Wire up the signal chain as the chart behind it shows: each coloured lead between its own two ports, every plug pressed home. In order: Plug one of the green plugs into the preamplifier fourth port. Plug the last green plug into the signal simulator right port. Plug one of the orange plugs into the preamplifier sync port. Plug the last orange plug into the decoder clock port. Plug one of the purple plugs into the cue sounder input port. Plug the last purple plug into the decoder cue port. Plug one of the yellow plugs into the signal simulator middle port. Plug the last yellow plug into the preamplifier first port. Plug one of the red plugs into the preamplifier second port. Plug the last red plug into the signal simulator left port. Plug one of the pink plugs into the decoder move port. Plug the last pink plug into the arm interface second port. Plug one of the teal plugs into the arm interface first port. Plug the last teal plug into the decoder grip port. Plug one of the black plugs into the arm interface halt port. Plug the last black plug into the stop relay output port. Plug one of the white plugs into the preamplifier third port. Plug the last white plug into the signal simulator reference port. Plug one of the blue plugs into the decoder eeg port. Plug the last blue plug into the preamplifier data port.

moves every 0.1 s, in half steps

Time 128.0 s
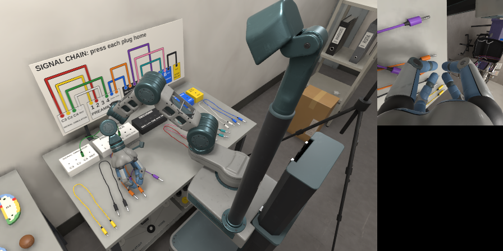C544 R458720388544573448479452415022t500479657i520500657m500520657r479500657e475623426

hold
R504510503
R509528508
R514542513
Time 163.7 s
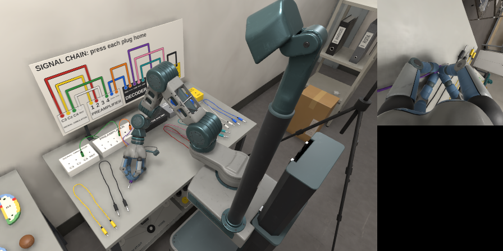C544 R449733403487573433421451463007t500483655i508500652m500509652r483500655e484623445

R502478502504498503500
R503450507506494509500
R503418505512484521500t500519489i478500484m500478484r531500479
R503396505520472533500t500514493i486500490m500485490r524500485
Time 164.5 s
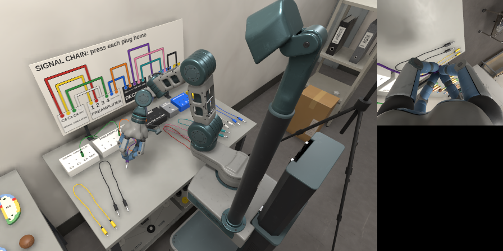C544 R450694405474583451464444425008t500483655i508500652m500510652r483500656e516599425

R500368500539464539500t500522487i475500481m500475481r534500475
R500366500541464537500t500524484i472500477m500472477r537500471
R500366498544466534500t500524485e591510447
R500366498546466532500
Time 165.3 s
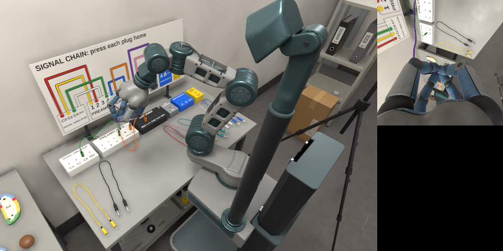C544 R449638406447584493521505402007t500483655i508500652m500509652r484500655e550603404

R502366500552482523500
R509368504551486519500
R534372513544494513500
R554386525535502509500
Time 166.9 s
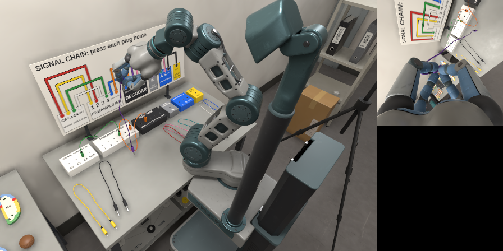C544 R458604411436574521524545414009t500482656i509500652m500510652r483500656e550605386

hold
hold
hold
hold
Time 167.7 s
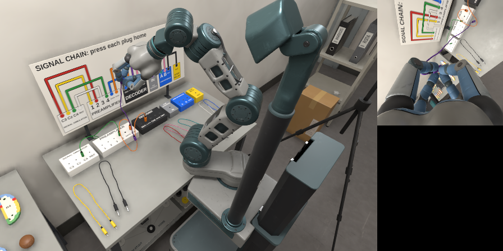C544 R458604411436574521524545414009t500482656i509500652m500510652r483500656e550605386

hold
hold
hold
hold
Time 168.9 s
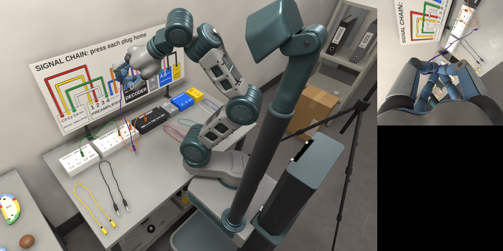C544 R458604411436574521524545414009t500482656i509500652m500510652r483500656e550605386

hold
hold
hold
hold
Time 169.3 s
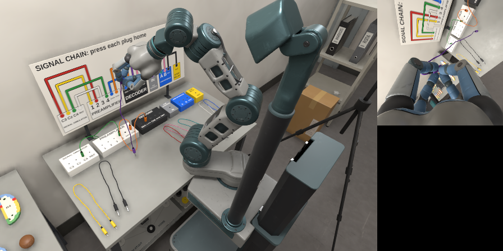C544 R458604411436574521524545414009t500482656i509500652m500510652r483500656e550605386

hold
hold
hold
hold
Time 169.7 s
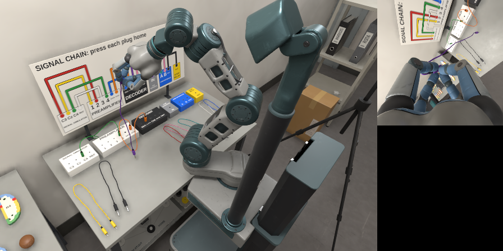C544 R458604411436574521524545414009t500482656i509500652m500510652r483500656e550605386

hold
hold
hold
hold
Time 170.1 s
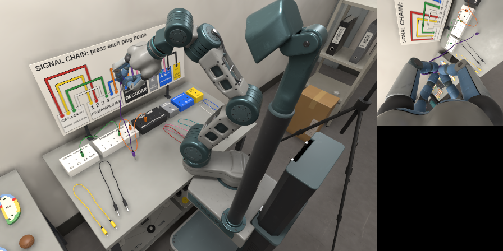C544 R458604411436574521524545414009t500482656i509500652m500510652r483500656e550605386

hold
hold
hold
hold
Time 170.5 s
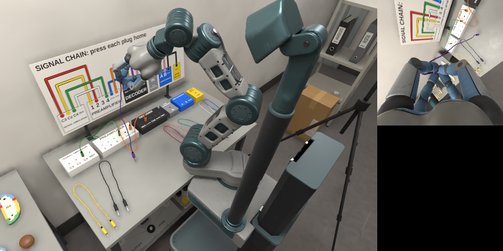C544 R458604411436574521524545414009t500482656i509500652m500510652r483500656e550605386

hold
hold
hold
Rt500511495r517499491
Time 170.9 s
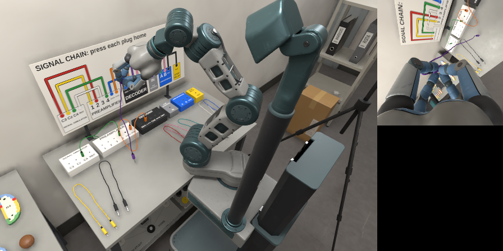C544 R458604411436574521524545414009t500482656i509500652m500510652r483500656e550605386

hold
hold
hold
hold
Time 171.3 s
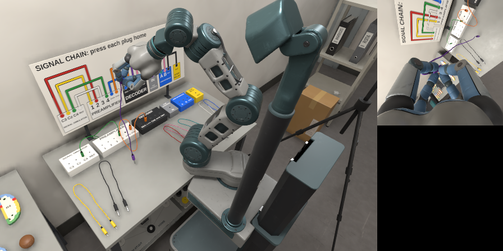C544 R458604411436574521524545414009t500482656i509500652m500510652r483500656e550605386

hold
hold
hold
hold
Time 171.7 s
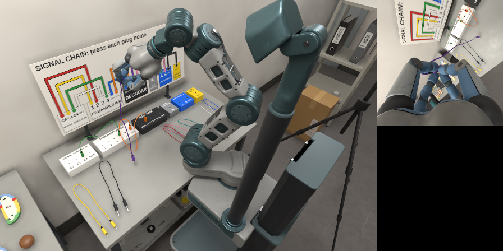C544 R458604411436574521524545414009t500482656i509500652m500510652r483500656e550605386

hold
hold
hold
hold
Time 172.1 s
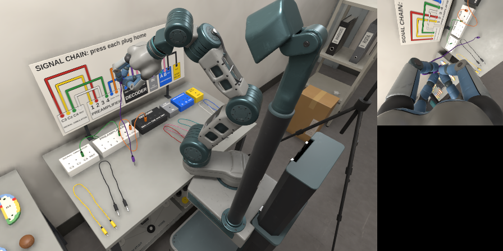C544 R458604411436574521524545414009t500482656i509500652m500510652r483500656e550605386

hold
hold
hold
hold
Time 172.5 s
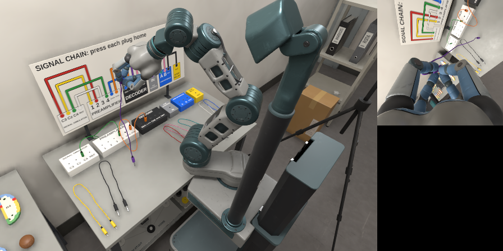C544 R458604411436574521524545414009t500482656i509500652m500510652r483500656e550605386

hold
hold
hold
hold
hold
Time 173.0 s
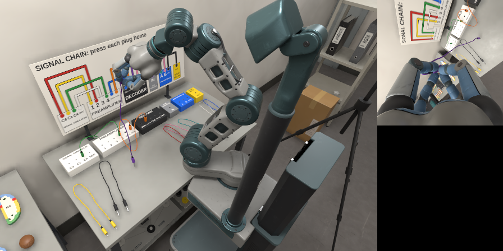C544 R458604411436574521524545414009t500482656i509500652m500510652r483500656e550605386

hold
hold
hold
R512520523502504498500
R523536546502508498500
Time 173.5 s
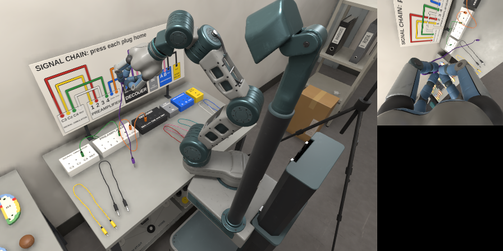C544 R459607414437574523523546414009t500482656i509500652m500510652r483500656e550606385

R530528561502512498500
R535512568502514498500t500514492i487500492m500486492r521499488
R553514580501518496500t500517491i483500489m500483489r525499485
R571524590499524494500t500512494i490500494m500490494r518499490
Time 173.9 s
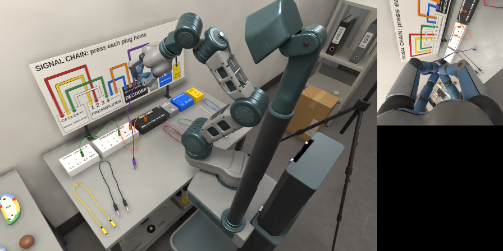C544 R468611430441575530514546412008t500483655i508500652m500510652r483500656e555609388

R582532599497526493500t500511495i492500495m500491495r517499491
R579538594495524495500t500513493i487500492m500487492r522500487
R571552592492520498500t500516492i483500489m500483489r526500484
R561570588489514502500t500519489i480500485m500479485r530500480
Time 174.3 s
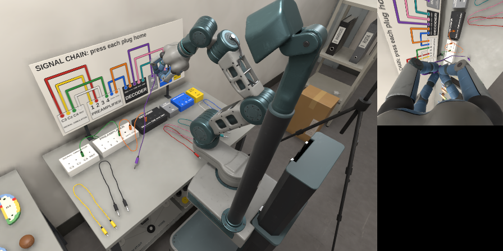C544 R484621450447578535500541409008t500483655i508500652m500510652r483500656e565613395

R541590578487506505500t500521487i476500482m500476482r533500476
R522606570485502511500t500524485i473500479m500472479r537500473
R512610572489500516500t500525484i472500477m500471477r538500471e576486546
R510606578490502516500t500523485e545470530
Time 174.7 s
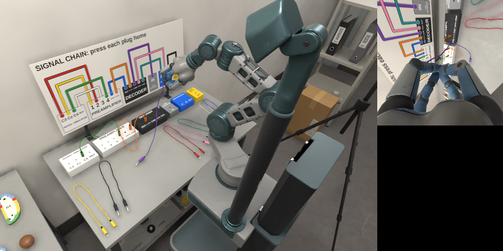C544 R489643465442576528496532405006t500485655i508500652m500509652r486500655e582613406

R511598584493504515500r535500472
R510594590495506513500
R509592594500508512500
R509592594504512509500
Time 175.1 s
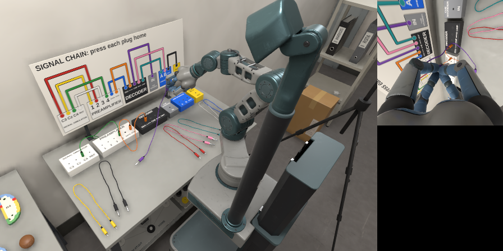C544 R491663485437572529489529405006t500485655i508500652m500509652r486500655e579604411

R509592594509512506500
R512592592512512500500e461472582
R514596591515512497500e469478600
R515598587520512494500e465488609
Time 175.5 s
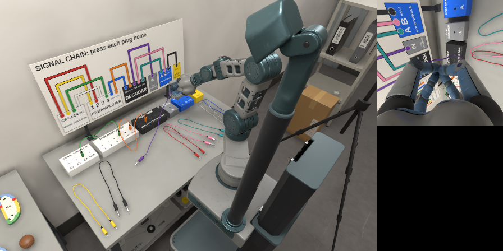C544 R494683504440569540481537409006t500485655i508500652m500509652r486500655e571598428

R505600583522508490500e450502612
R494600578523506486500e435520609
R476598567519504490500e422534598
R465590550511502494500
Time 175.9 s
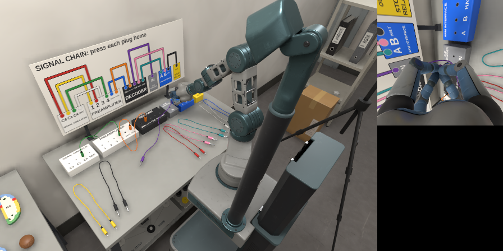C544 R493703519447567551482550415006t500484655i508500652m500509652r487500655e558601451

R470574528507502497500
R483556513
R493534503
R496520501t500522486i475500480m500474480r531500476
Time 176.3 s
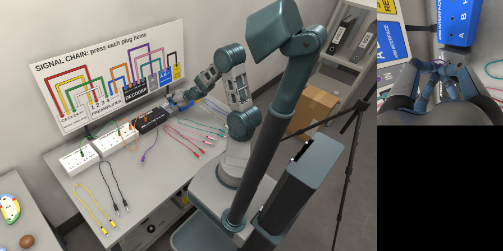C544 R490714522448567553482552416008t500483656i507500652m500509652r490500653e548607461

R498512502t500518490i481500487m500480487r522500485
R498510500t500513493i489500493m500487493r513500492
R498508500t500511495i492500495m500491495r510500494
R498508500
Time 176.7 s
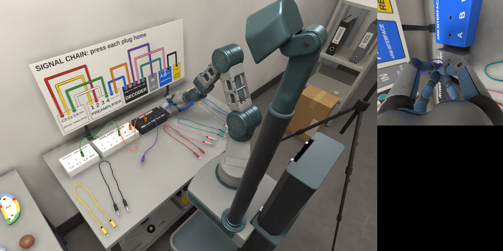C544 R489716522447567553481552417009t500483656i509500652m500511653r490500653e547609462

hold
Rt500514493i487500492m500485491r514500491
Rt500512493i482500488m500480487r519500488
Rt500498503i505500505m500504504r495500505
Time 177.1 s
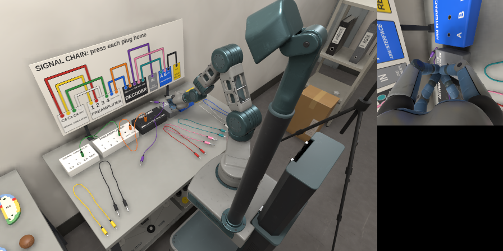C544 R489716522448567553481552416004t500488654i508500652m500511653r491500653e546609462

R500500500r495500505
Rt500499503i503500504m500502504r497500504
Rt500503501i499500502m500498502r502500502
Rt500504501i496500501m500496501r504500501
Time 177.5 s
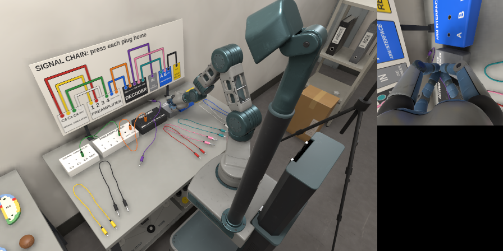C544 R489716522448567553481552416008t500487658i512500658m500513658r488500658e546609462

Rt500505500i495500500m500494500r505500500
Rt500506499i494500499m500493499r506500499
Rt500505498i494500497m500494497r506500497
Rt500506497i492500496m500492496r508500496
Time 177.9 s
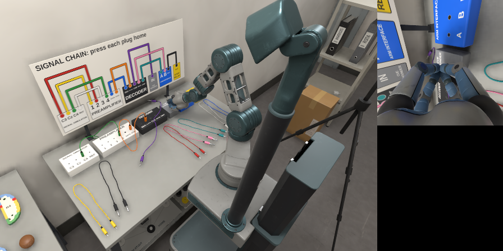C544 R489716522448567553481552416004t500489659i511500659m500512659r489500659e546609462

Rt500506497i492500496m500492496r509500496
Rt500506497m500492496r508500496
R500496498
R503488496t500501498i498500498m500498497r502500497
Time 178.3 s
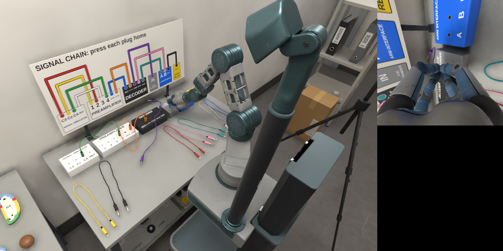C544 R490716522448567553481552416004t500489659i510500658m500512659r490500659e546609462

R510480490t500494499i507500499m500506499r493500499
R518476483t500490499i511500499m500510499r489500499
R526470473
R537464461
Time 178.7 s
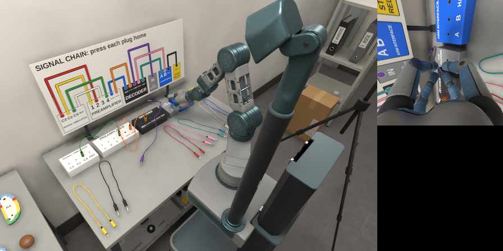C544 R494710517448567553481552416022t500479657i520500657m500520658r480500657e551605457

R549458453m500502500e572474439
R551450451e588478428
R549444453e591480427
R537448461e579484435
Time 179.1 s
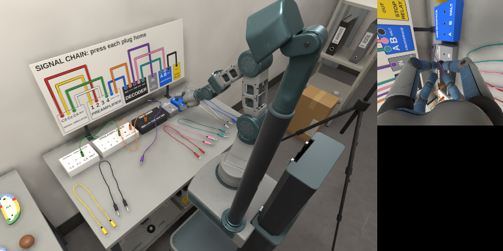C544 R504699508448566553481552417024t500479657i521500657m500521658r479500657e568600443

R526458473
R513478486
hold
hold
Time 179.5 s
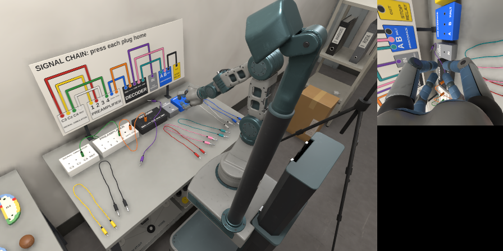C544 R506695505448567553481552416024t500479657i521500657m500521658r479500657e575598436

hold
hold
R498502500498500500500
R488508498493502503500
R475516493483504505500
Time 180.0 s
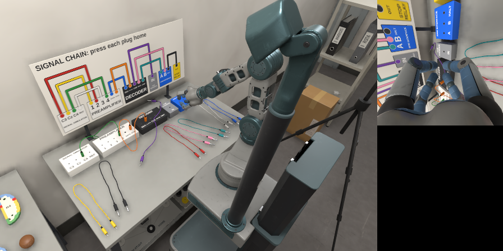C544 R506696505447567552481550415024t500479657i521500657m500521658r479500657e575598437

R458526485472506506500
R441534478464508507500
R429540469454512507500e437508540
R419544457444514505500e423508545
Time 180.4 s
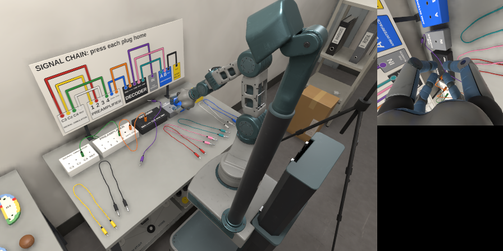C544 R494703500447576536473525407024t500479657i521500657m500521658r479500658e565600444

R409546445438516502500e415512548
R406542432435516499500e406516548
R404538419432518494500e399520544
R406532409429518487500e394524539
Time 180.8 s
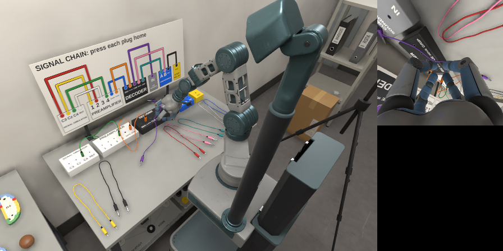C544 R475712485450586504461481410024t500479657i521500657m500521658r479500658e546603453

R414524401430516482500e393528535
R425516397433514478500e394530529
R438510397438512473500e397530522
R449506400445508470500e403532513
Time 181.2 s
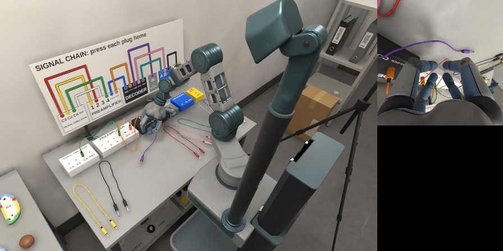C544 R459716462462586466446450433024t500479657i521500657m500521658r479500658e523609459

R462500406454506468500e413532506
R475498415460504467500e422532502
R484496427466502468500e431530500
R490496439473500472500e442528496
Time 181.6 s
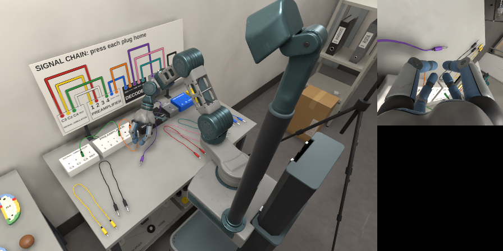C544 R453716444481579442431447451024t500479657i521500657m500521658r479500658e507615459

R496496450480498478500e454524495
R501496464485498483500e466520495
R501498476490498488500
R500500488495498493500
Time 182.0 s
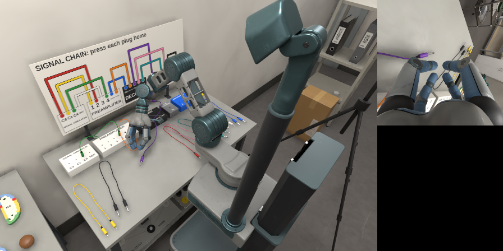C544 R453715435492574433424451456024t500479657i521500657m500521658r479500658e499619458

hold
hold
hold
R504516499
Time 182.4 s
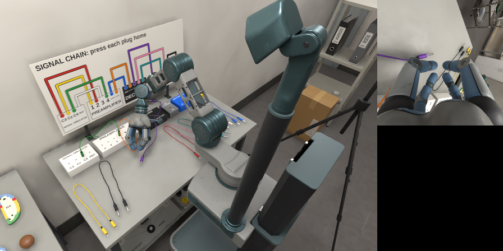C544 R453715435493573432424452456024t500479657i521500657m500521658r479500658e499619458

R511534498
R515550499
R515554499
R515554499
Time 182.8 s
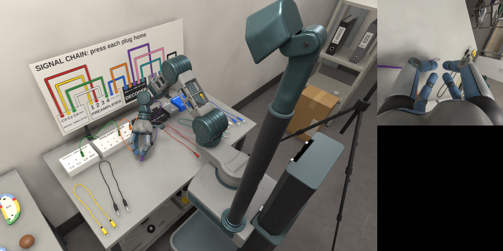C544 R456725434493573432424452456024t500479657i521500657m500521658r479500658e497623461

R510550500
R506540501
R502528500
R500516500
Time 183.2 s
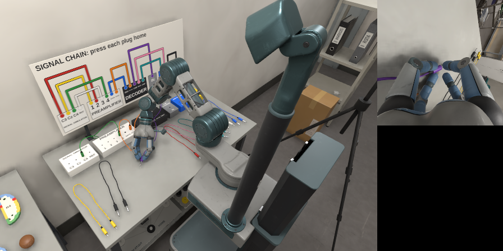C544 R457733434493573432424452456023t500480657i521500657m500521658r480500657e495628463

hold
Rt500501500i495500498m500495498r503500499
Rt500507497i487500494m500486494r511500495
Rt500512494i480500489m500479489r519500490
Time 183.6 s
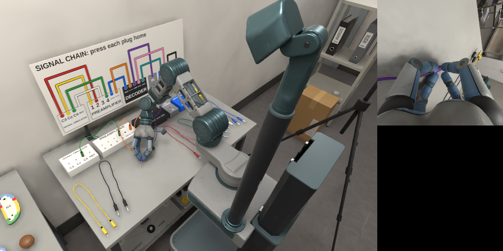C544 R457733434493573432424452456013t500482656i514500654m500513654r482500656e495628463

Ri483500490r519500490
Rt500510495i490500494m500491494r517500491
Ri492500496m500492496r516500492
Rt500517491i482500489m500482488r526500484
Rt500524485i472500478m500472478r537500473
Rt500525484i472500477m500472477r537500472
hold
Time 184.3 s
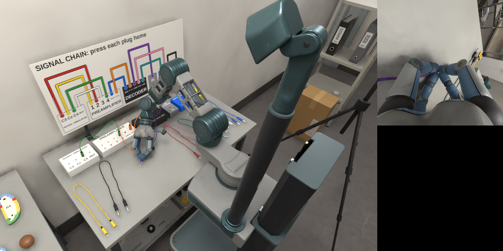C544 R457733434493573433424452456006t500483655i509500651m500508652r483500655e495628463

Rt500524485
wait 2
R500480500502498502500
R502452502504496509500
R503420496510490520500t500522487i475500481m500475481r534500476
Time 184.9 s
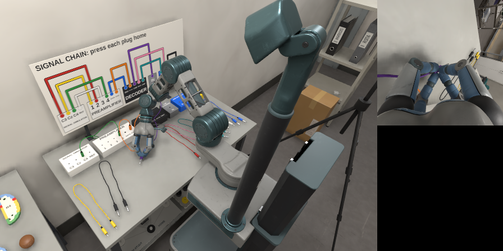C544 R457727435491575434427450453006t500483655i509500651m500508652r483500655e497624462

R502398490518482530500t500517491i482500488m500482488r527500483
R502384482525476536500t500511494i489500493m500489493r519500489
R501376478529472539500t500513493i486500491m500487491r522500487
R499372473531472539500t500517491i482500488m500482487r527500483
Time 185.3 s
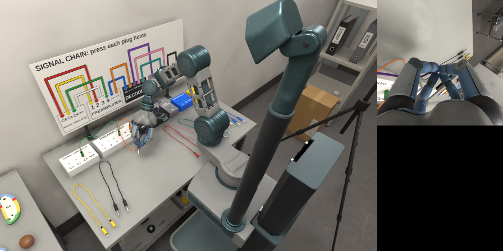C544 R457702431480583447452445432007t500482655i509500652m500509652r483500655e513605446

R499372473533470537500t500520489i478500484m500478484r530500480
R499372473535470536500t500522487i475500481m500475481r534500476
R497372473538470534500t500524484i472500477m500472477r537500472
R497374473540470533500
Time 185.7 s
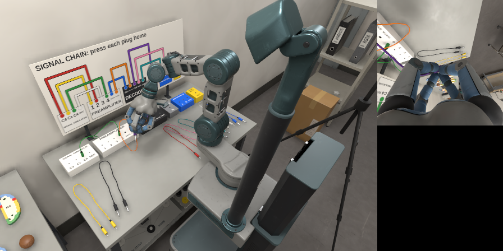C544 R457675426467588466482458411006t500483655i509500652m500508652r484500655e535598425

R497374473543472531500i472500478e578510430
R497372473543474527500
R497372473546474526500
R497374473548474524500
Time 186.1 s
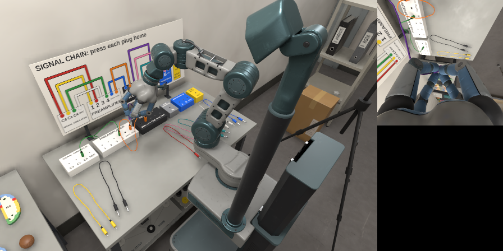C544 R456649421453587487506489401006t500483655i509500652m500508652r484500655e551601412

R495374473550476523500
R495374473553480521500
R499374473553484519500
R511376486550490516500
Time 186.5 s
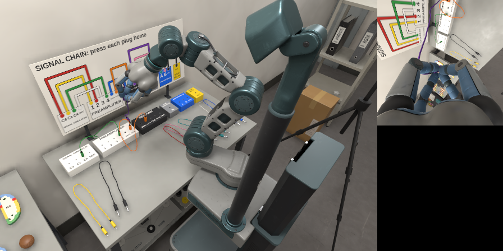C544 R456622416441580511519528406006t500483655i509500652m500508652r484500655e554606398

R527386508542496513500
R551428547531506506500
R571474580520514502500
R579510594509522498500
